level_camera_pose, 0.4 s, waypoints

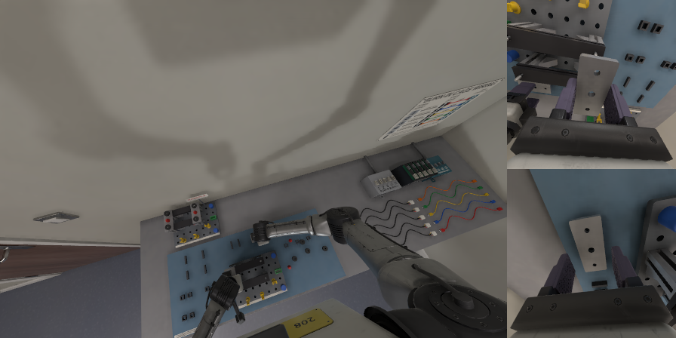R 36 946 67, 0 100 0, 29 0 -96, 58. L -89 824 -122, 1 100 -1, -96 0 -28, 43. Base. Camera 1012, 0 90 43, 100 0 0
R509736267500600500529500404058 L478706220501600499404500472043 B500500500

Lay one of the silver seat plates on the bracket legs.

R509736267500600500529500404057 L478714220501600499404500472034
